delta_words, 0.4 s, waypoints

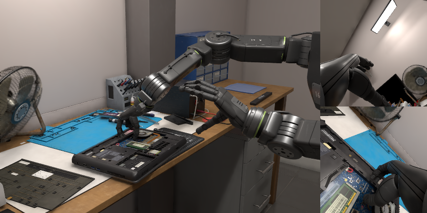R -104 416 1070, 0 100 0, -87 0 49, 35, tips 13 17 104, 20 64 105, 5 64 106, -8 34 55, -18 33 50. L 71 214 712, -87 34 35, 32 94 -12, 81, tips 13 10 103, 18 -89 104, 3 -90 105, -11 -90 102, -24 -88 86. Camera 450, 0 28 96, 100 0 0

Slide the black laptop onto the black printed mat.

R right 2 near 3 ccw 1 close 18t500500500i499489498m499489497r500500499l500500500 L right 1 tipaway 0t500500500
